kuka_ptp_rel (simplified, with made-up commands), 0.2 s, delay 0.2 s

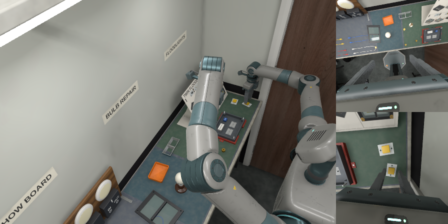R joints 69 84 -77 72 90 -81 1, 470 -766 41, 0 0 -100, -23 -97 0, 44. L joints 140 12 -92 80 -43 105 -106, 461 -7 548, 0 0 -100, 0 -100 0, 128. Torso joints 659. Base. Camera 208 673 1329, 38 -60 -71, -87 -49 -6

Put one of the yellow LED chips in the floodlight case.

R: PTP_REL {A1 -0.72, A2 -0.14, A3 -0.23, A4 -0.03, A5 0.17, A6 0.95, A7 0.07}
